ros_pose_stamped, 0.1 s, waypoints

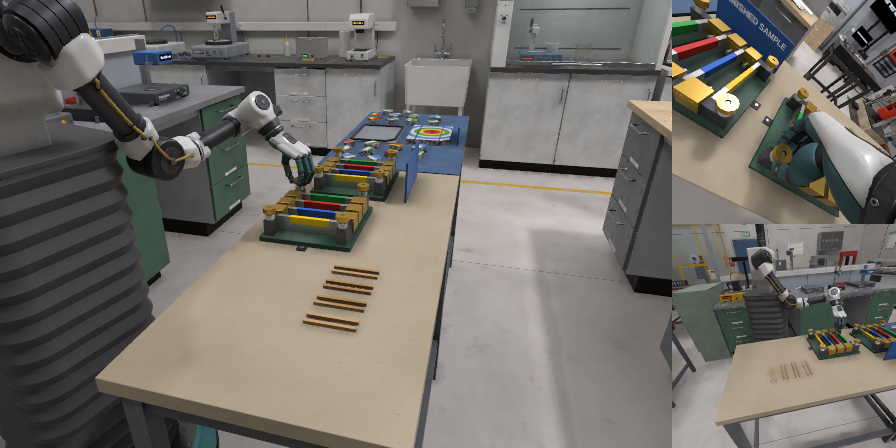R 531 -307 932, 0 1 -100, 27 -96 0, 24, tips 16 29 124, 21 67 126, 4 67 125, -12 62 121, -28 63 110. Base. Camera -470 -1043 1381, 77 47 -43, 52 -86 -1
pose: {position: {x: 0.5314, y: -0.3074, z: 0.9318}, orientation: {x: -0.991, y: -0.134, z: -0.003, w: 0.003}}
gripper: {position: 0.0235}
thumb: {thumb_x: 0.0160, thumb_y: 0.0285, thumb_z: 0.1241}
index: {index_x: 0.0212, index_y: 0.0670, index_z: 0.1257}
middle: {middle_x: 0.0037, middle_y: 0.0670, middle_z: 0.1251}
ring: {ring_x: -0.0125, ring_y: 0.0620, ring_z: 0.1213}
little: {little_x: -0.0278, little_y: 0.0635, little_z: 0.1097}
base: {forward: 0.0000, left: 0.0000, turn_left: 0.000}

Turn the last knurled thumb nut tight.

pose: {position: {x: 0.5297, y: -0.3085, z: 0.9319}, orientation: {x: -0.997, y: 0.083, z: 0.000, w: -0.001}}
gripper: {position: 0.0092}
thumb: {thumb_x: 0.0161, thumb_y: 0.0401, thumb_z: 0.1210}
index: {index_x: 0.0208, index_y: 0.0590, index_z: 0.1236}
middle: {middle_x: 0.0039, middle_y: 0.0633, middle_z: 0.1239}
base: {forward: 0.0005, left: 0.0004, turn_left: 0.001}
